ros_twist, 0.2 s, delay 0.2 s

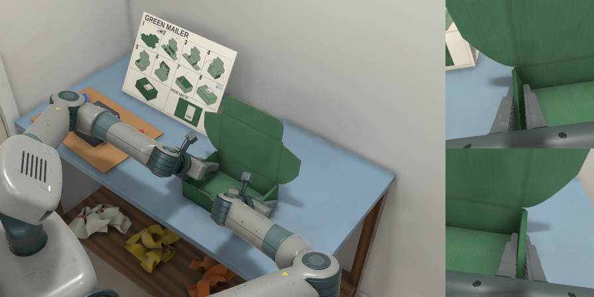R 724 31 23, 79 16 -59, 20 -98 1, 9. L 681 253 37, 76 15 -63, 20 -98 0, 15. Base. Camera -82 -721 1237, 47 57 -67, 77 -64 0

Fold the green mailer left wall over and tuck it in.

right_twist: {linear: {x: 0.000, y: 0.000, z: 0.000}, angular: {x: 0.00, y: 0.00, z: 0.00}}
right_gripper: {position: 0.009}
left_twist: {linear: {x: 0.003, y: 0.003, z: 0.001}, angular: {x: 0.00, y: -0.01, z: 0.01}}
left_gripper: {position: 0.004}
cmd_vel: {linear: {x: 0.000, y: 0.000}, angular: {z: 0.00}}
